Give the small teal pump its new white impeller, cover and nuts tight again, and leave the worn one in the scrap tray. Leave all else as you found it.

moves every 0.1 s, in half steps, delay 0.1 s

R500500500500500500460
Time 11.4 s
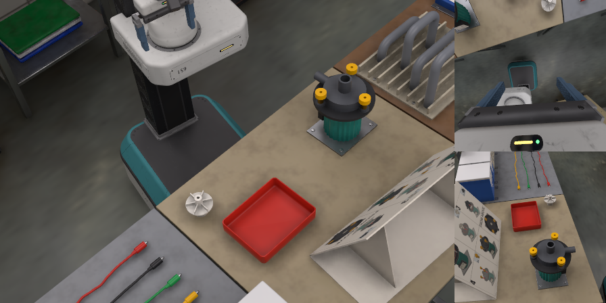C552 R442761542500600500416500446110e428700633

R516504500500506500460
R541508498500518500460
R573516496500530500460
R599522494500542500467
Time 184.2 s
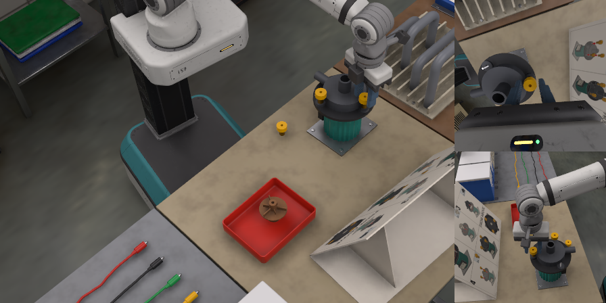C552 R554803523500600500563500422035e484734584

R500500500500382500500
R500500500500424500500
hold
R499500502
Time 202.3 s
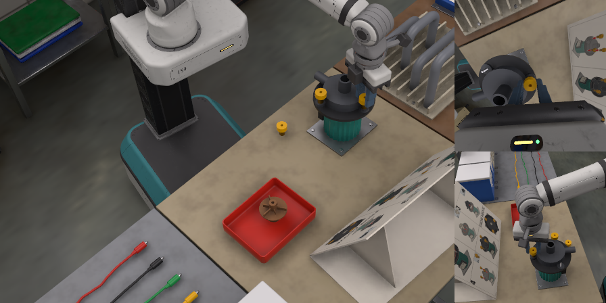C552 R554804523500600501539501408026e485735584

R500498500500622500500
R500498500499622502500
R500498500499620502500
R501498498500620500500
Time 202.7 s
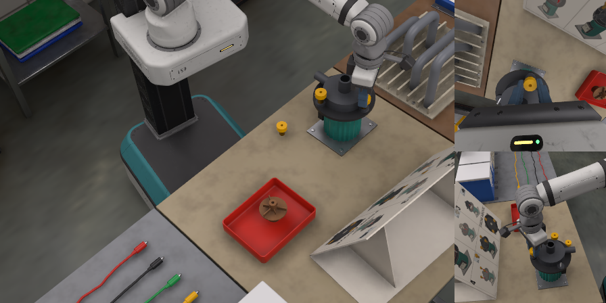C552 R554804524500600501455501411026e485734584

R501498498498622499500
R501498498498622499500
R501498498497620500500
R501498498499620502500
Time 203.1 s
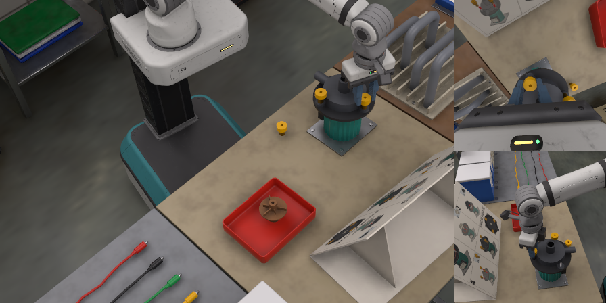C552 R554804524500600501403500477026e485735584

R500498500500620500500
R500498500500622500500
R500498500499622502500
R500498500499620502500
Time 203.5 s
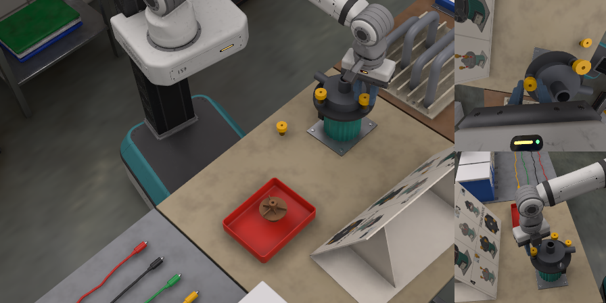C552 R554804524500600501419500559026e484734584

R498498499500620500500
R500498500500622500500
R500498500500622500500
R500500500500614500500
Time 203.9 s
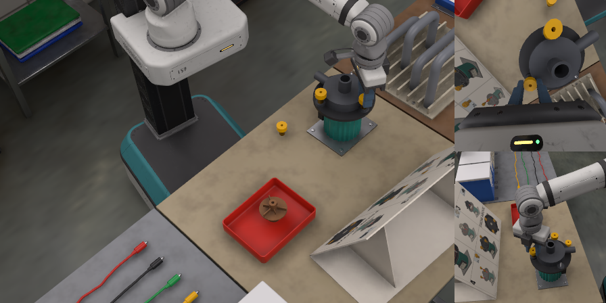C552 R554804523500600501491499600026e485735584

R500500500500576500500
R497500500500534500500
hold
hold
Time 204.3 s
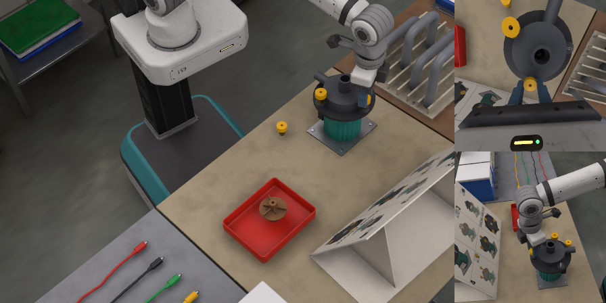C552 R554804523500600501543499590027e485735584

R500500500499502502515
hold
R499500502500502500500
R499498502
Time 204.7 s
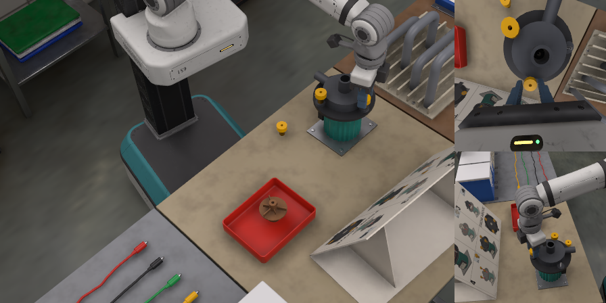C552 R554804523500600500544500590036e485735584

R498494499500498500500
R497470500500484500500
R493446502500462500500
R470426508500428500500
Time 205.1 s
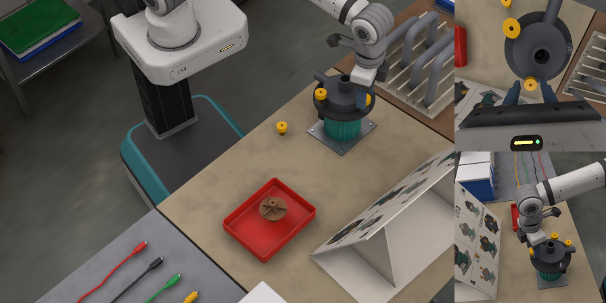C552 R554802523500600500540500591041e484734584

R446428512500398500503
R423442517500382500500
R411462519500380500500
R404484521500380500500
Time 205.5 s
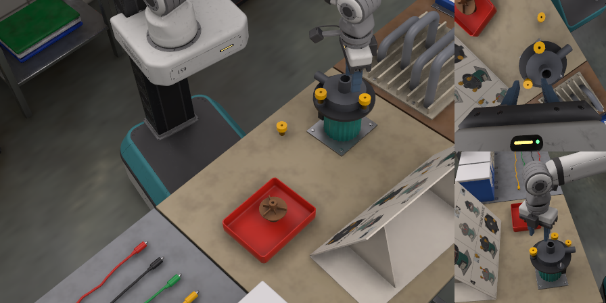C552 R544788525500600500477500597044e476725589

R401502522502380501500
R405522520502378501500
R411540519502378501500
R421556517499380502500
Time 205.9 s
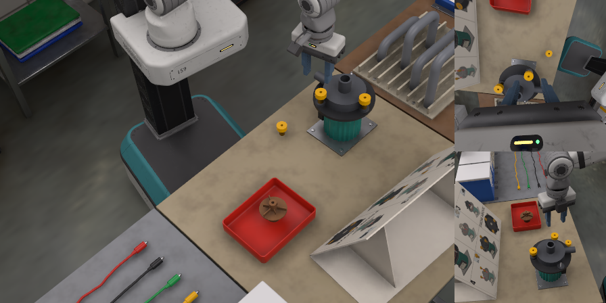C552 R524788529501600500411500546044e462714597

R430568515499380502500
R444582514502380501500
R457590511502378501500
R471596507500380500500
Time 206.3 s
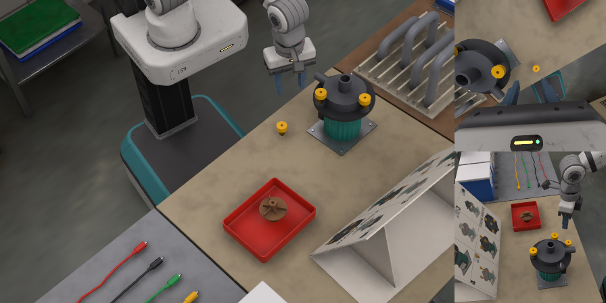C552 R509802532500600500407500462044e455710600

R481594505500384500500
R489580504500406500500
R494562501499432502500
R497534500499464502500
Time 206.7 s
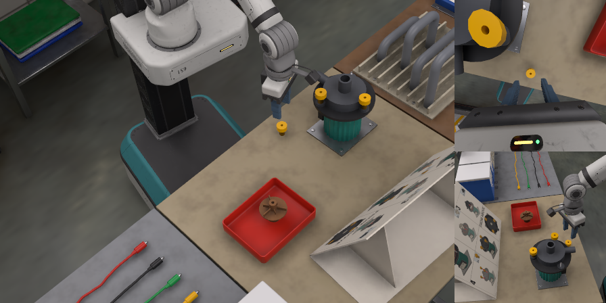C552 R505821533500600501462501408044e457712595

R500512500500486500500
hold
hold
hold
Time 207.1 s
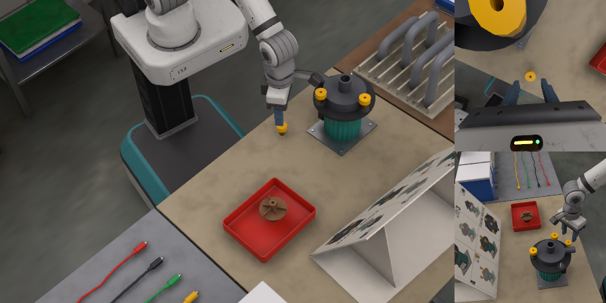C552 R504825533500600500478500402044e458714594

hold
R500520500
R500538500
R500546500
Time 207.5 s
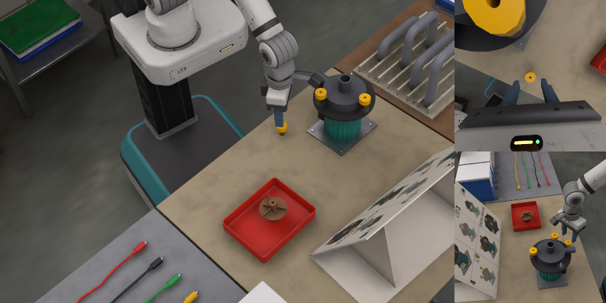C552 R504828533500600500478500403044e459714593

R502538501
R500530503
R499524502
hold
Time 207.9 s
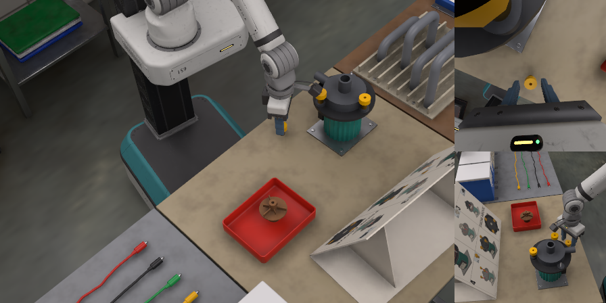C552 R505835534500600500478500403044e461717590

R500504500
hold
R500500500500500500471
hold
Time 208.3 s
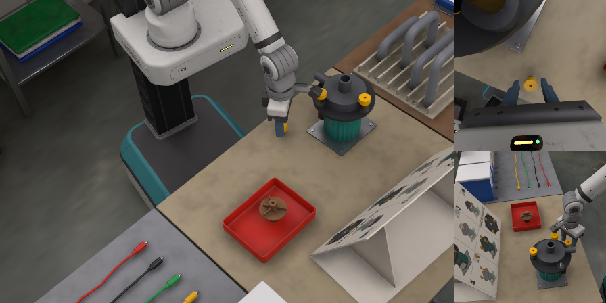C552 R505837533500600500478500403044e462717589

R500498500
hold
hold
hold
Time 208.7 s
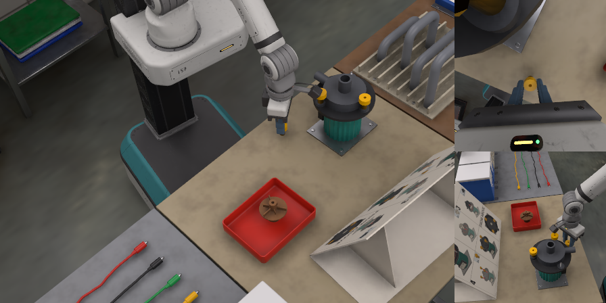C552 R505837533500600500478500403027e462717589

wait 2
R500468500500480500500
R503434500500454500500
R509398502500422500500
R518384507500398500500
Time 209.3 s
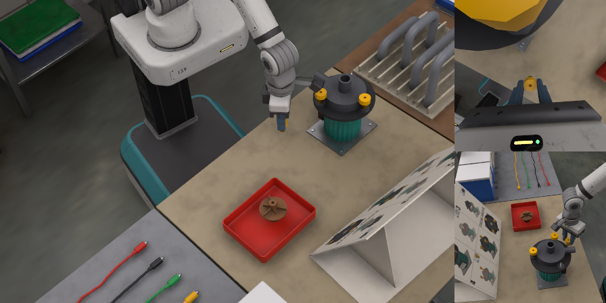C552 R505830533500600500493500400026e460715592

R535376511500384500500
R548378517500380500500
R567390522500380500500
R585406529500380500500
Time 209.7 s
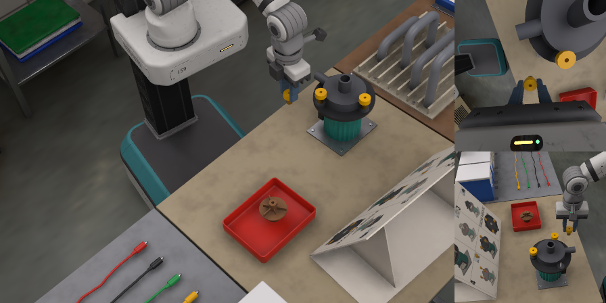C552 R511805536500600500565500424026e456710601

R604432535502380501500
R616456539502380501500
R619490539501384498500
R610514537501390498500
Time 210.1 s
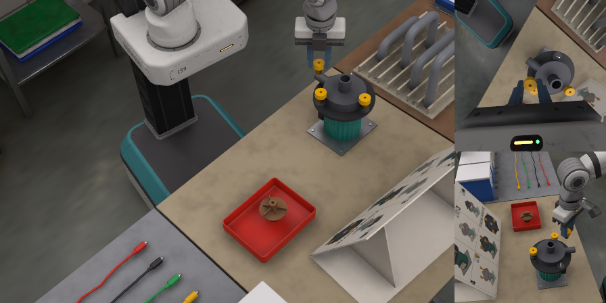C552 R531790543499600500600501500026e464712603

R579534527501412498500
R547542516500438500500
R519536505500468497500
R506526502
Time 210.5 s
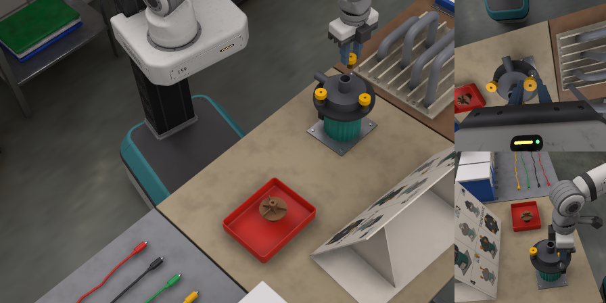C552 R548795549499600500580500560026e474718601

R500520500
R497518500500500500500
hold
R500506500
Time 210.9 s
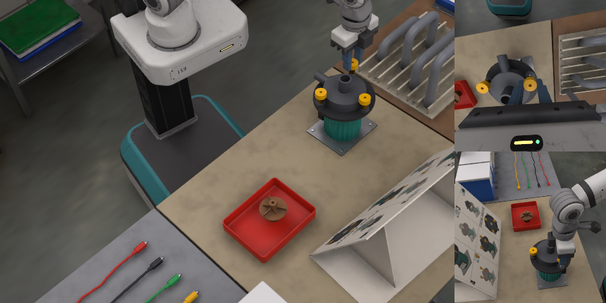C552 R549800549500600500577500564026e475718601

hold
hold
R500508500
R500514500500508500500
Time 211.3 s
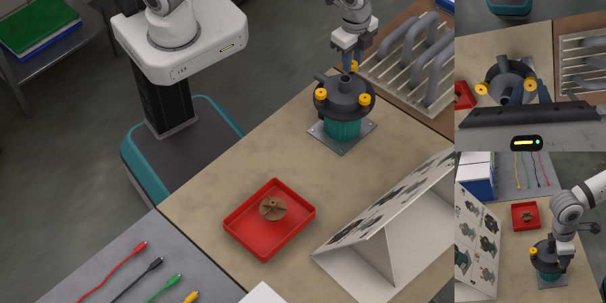C552 R549801549500600500577500564026e475719601

R500514500500550500500
R500504500500594500500
R500502500500618500500
R500502500500624500500
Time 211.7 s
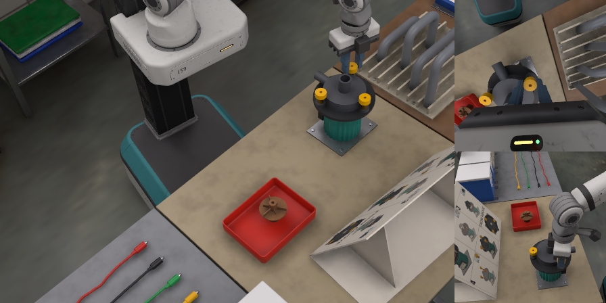C552 R549803549500600500594500535026e476719600

R500502500500624500500
R500502500500624500500
R500502500500624500500
R500502500500624500500
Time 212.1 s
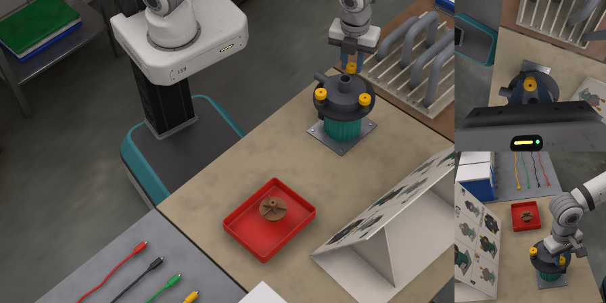C552 R549803549500600500587500450026e476719600

R500502500500624500500
R500502500500624500500
R500502500500624500500
R500502500500624500500
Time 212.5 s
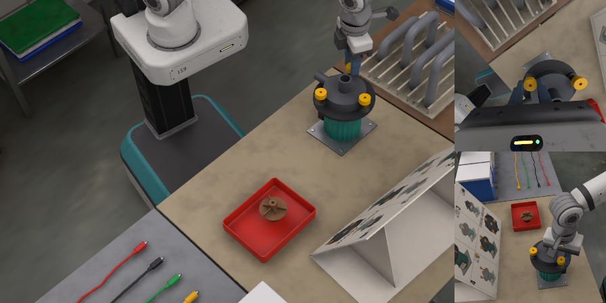C552 R549803549500600500516500401026e476719600

R500500500500624500500
R500500500500624500500
R500500500500624500500
R500500500500624500500
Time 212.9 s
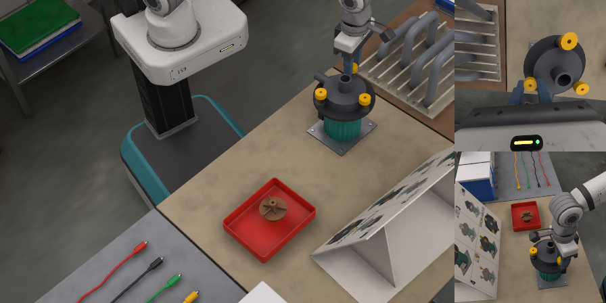C552 R549803549500600500434500425026e476719600

R500500500500624500500
R500500500500624500500
R500500500500624500500
R500500500500624500500
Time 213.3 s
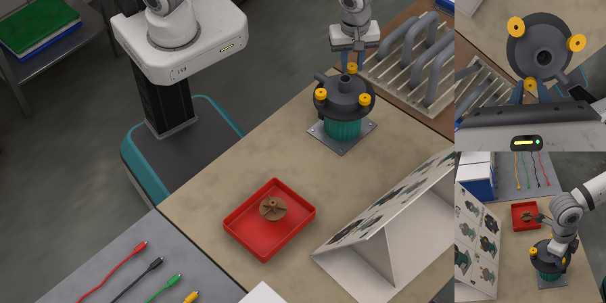C552 R549803549500600500400500504026e476719600

R500500500500624500500
R500500500500624500500
R500500500500622500500
R500500500500622500500
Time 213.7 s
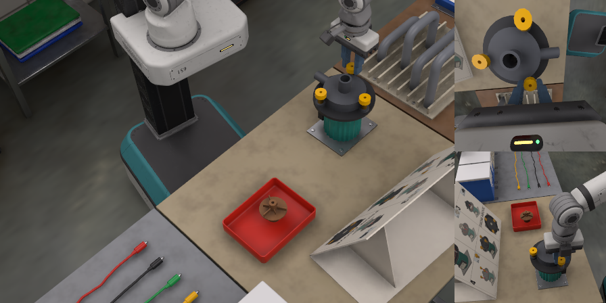C552 R549803549500600500432500573026e476719600

R500500500500624500500
R500500500500614500510
R500500500500560500508
R500500500500496500500
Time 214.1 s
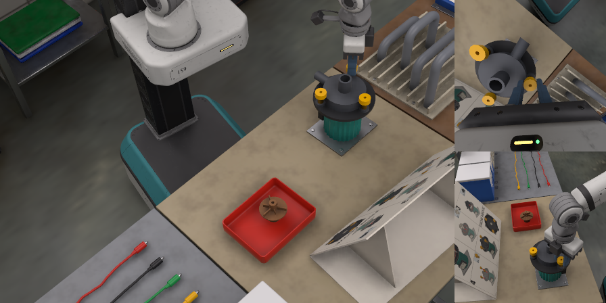C552 R549803549500600500521500598026e476719600

R500500500500434500500
R500500500500394500500
R500500500500378500500
R500498500500376500500
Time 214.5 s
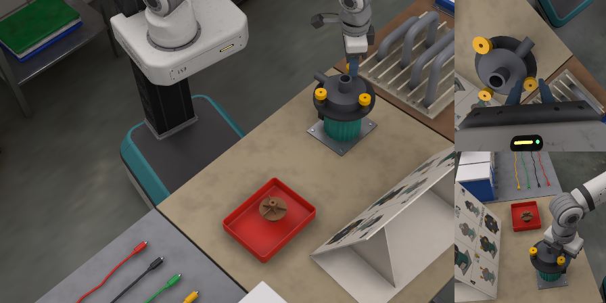C552 R549803549500600500488500599034e476719600

R500498500500374500500
R500500500500374500500
R500500500500374500500
R499500502500374500500
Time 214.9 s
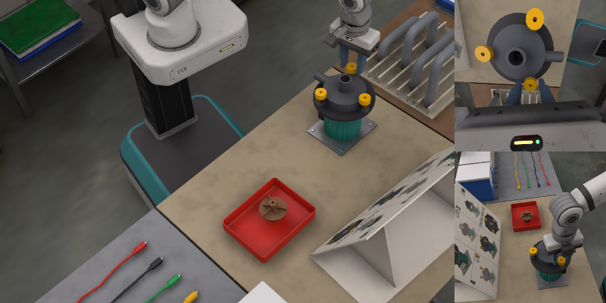C552 R549803549500600500415500552034e476719600

R499498502500376500500
R500500500500376500500
R500500500500374500500
R500500500499374502500
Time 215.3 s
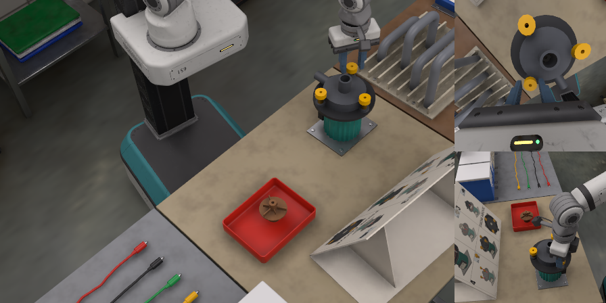C552 R549803549501600500406501467034e476719600

R500498500499374502500
R500500500500374500500
R500500500502376501500
R500500500500376500500
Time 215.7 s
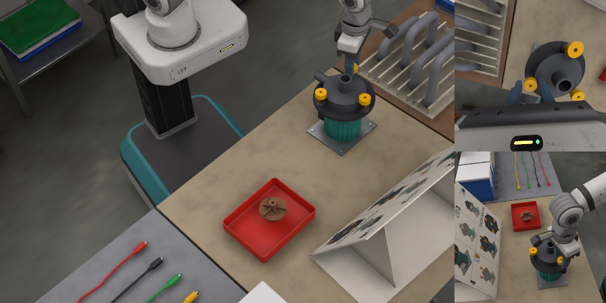C552 R549803549500600500468500405034e476719600

R500500500500374500500
R499500502500374500500
R498498499500376500500
R500498500500376500500
